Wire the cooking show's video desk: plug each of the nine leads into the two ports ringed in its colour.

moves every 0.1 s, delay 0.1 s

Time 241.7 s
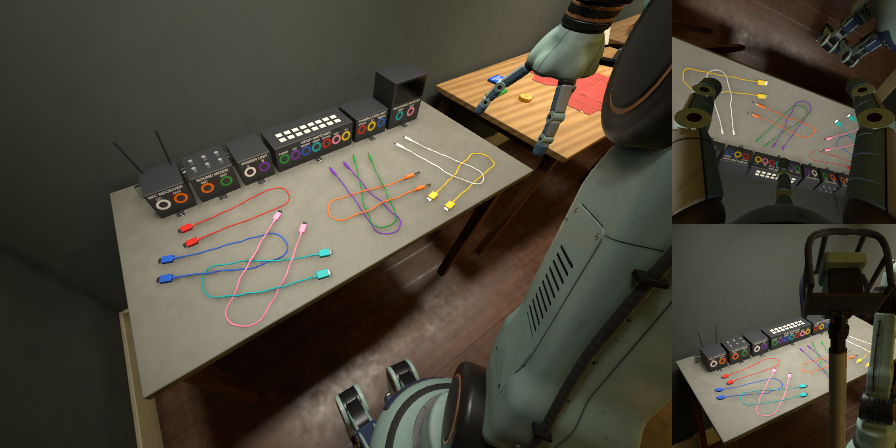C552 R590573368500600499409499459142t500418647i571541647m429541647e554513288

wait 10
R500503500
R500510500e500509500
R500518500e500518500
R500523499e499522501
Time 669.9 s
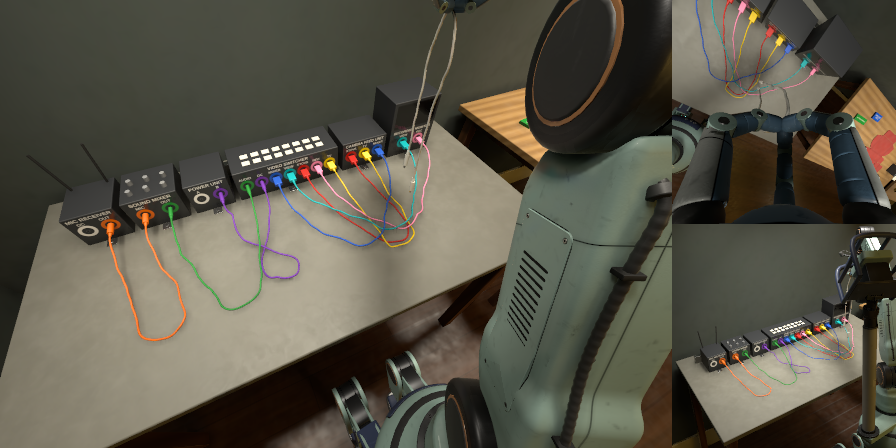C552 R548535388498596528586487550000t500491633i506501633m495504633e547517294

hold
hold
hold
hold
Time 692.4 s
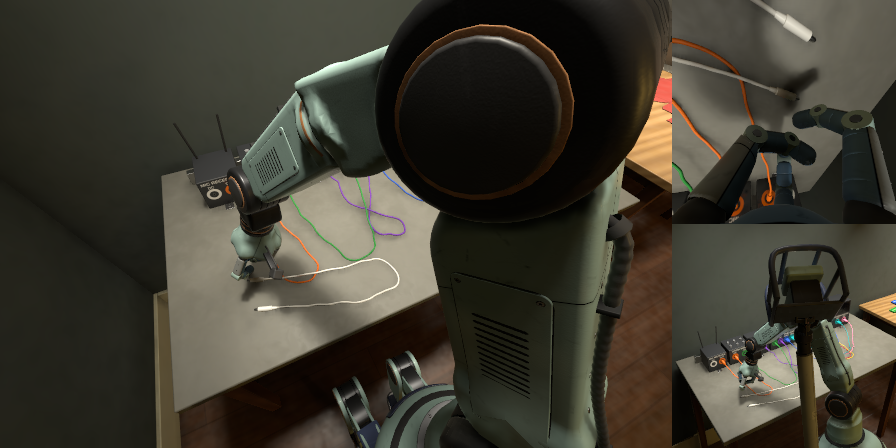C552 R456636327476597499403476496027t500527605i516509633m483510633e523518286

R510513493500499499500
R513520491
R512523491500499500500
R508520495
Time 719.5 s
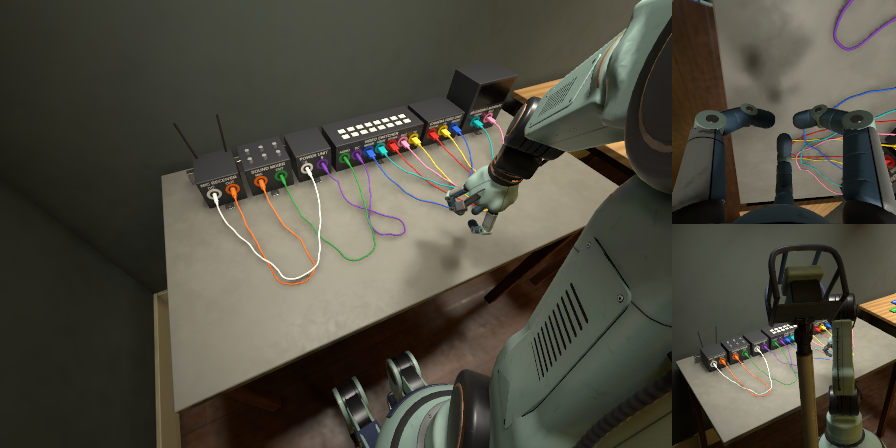C552 R577621350499599513495487599023t500480633i517510632m483510633e547510276

hold
hold
hold
hold
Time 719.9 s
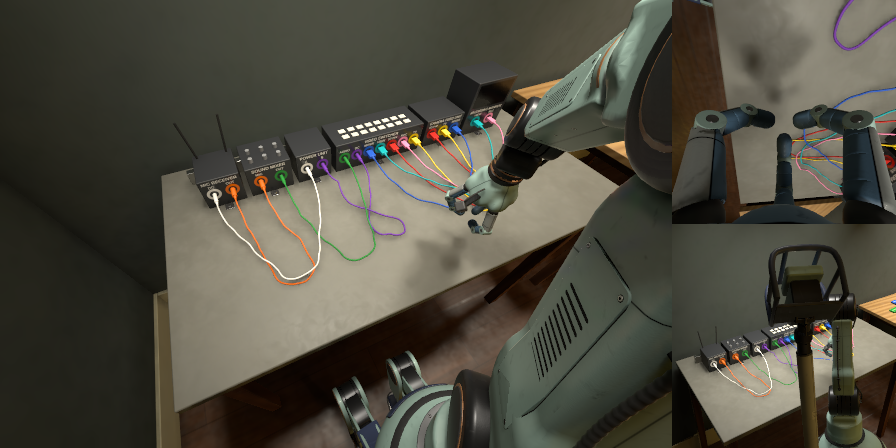C552 R577621350499599513495487599023t500480633i517510632m483510633e547510276

done
